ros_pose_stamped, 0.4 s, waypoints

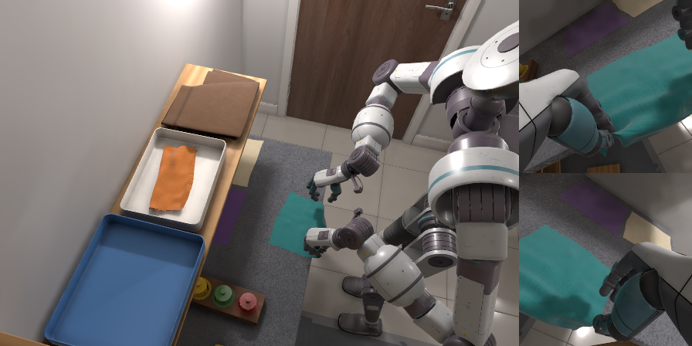R 340 -62 75, -7 5 -100, 100 -4 -7, 32, tips 21 32 153, 30 84 155, 6 85 154. L 322 132 33, -10 -7 -99, -100 0 10, 0, tips 19 -48 153, 29 -63 155, 5 -62 154. Base. Camera 420 898 1522, 10 -57 -82, -97 -23 4
right_pose: {position: {x: 0.3400, y: -0.0620, z: 0.0753}, orientation: {x: -0.722, y: -0.691, z: 0.007, w: 0.043}}
right_gripper: {position: 0.0324}
right_thumb: {thumb_x: 0.0214, thumb_y: 0.0316, thumb_z: 0.1531}
right_index: {index_x: 0.0298, index_y: 0.0843, index_z: 0.1547}
right_middle: {middle_x: 0.0061, middle_y: 0.0845, middle_z: 0.1543}
left_pose: {position: {x: 0.3224, y: 0.1315, z: 0.0326}, orientation: {x: 0.708, y: -0.704, z: -0.009, w: 0.059}}
left_gripper: {position: 0.0000}
left_thumb: {thumb_x: 0.0190, thumb_y: -0.0476, thumb_z: 0.1535}
left_index: {index_x: 0.0289, index_y: -0.0632, index_z: 0.1550}
left_middle: {middle_x: 0.0052, middle_y: -0.0619, middle_z: 0.1542}
base: {forward: 0.0000, left: 0.0000, turn_left: 0.000}

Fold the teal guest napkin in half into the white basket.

right_pose: {position: {x: 0.3721, y: -0.0613, z: 0.0696}, orientation: {x: -0.718, y: -0.694, z: 0.009, w: 0.048}}
right_gripper: {position: 0.0323}
right_thumb: {thumb_x: 0.0210, thumb_y: 0.0304, thumb_z: 0.1532}
right_index: {index_x: 0.0298, index_y: 0.0840, index_z: 0.1546}
right_middle: {middle_x: 0.0062, middle_y: 0.0837, middle_z: 0.1545}
left_pose: {position: {x: 0.3229, y: 0.1318, z: 0.0334}, orientation: {x: 0.708, y: -0.704, z: -0.009, w: 0.060}}
left_thumb: {thumb_x: 0.0253, thumb_y: -0.0799, thumb_z: 0.1397}
left_index: {index_x: 0.0287, index_y: -0.0406, index_z: 0.1451}
left_middle: {middle_x: 0.0065, middle_y: -0.0524, middle_z: 0.1490}
base: {forward: 0.0000, left: -0.0001, turn_left: 0.000}
